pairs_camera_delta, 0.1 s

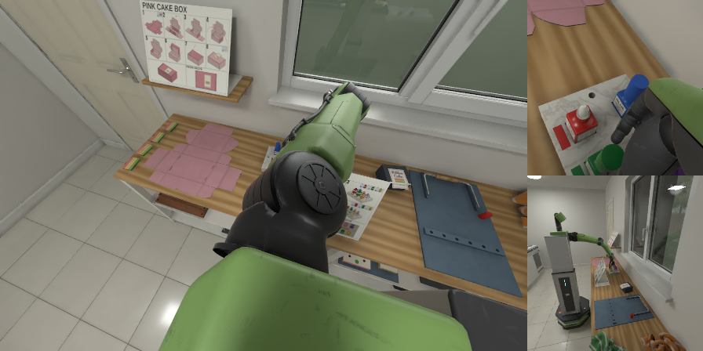R 119 -94 907, -13 79 60, -36 -60 71, 21, tips 15 22 125, 15 72 125, 6 43 74, -10 40 66. Base. Head -72 56. Camera 1562, 0 -56 -83

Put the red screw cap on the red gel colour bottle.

position x=+0 y=-11 z=-18 rotation rx=-2.5 ry=-6.4 rz=-7.7 grip=+1 thumb thumb_x=+0 thumb_y=+0 thumb_z=+0 index index_x=+0 index_y=+0 index_z=+0 middle middle_x=+0 middle_y=+1 middle_z=+0 ring ring_x=+0 ring_y=+0 ring_z=+0 | base forward=+0 left=+0 turn_left=+0.0
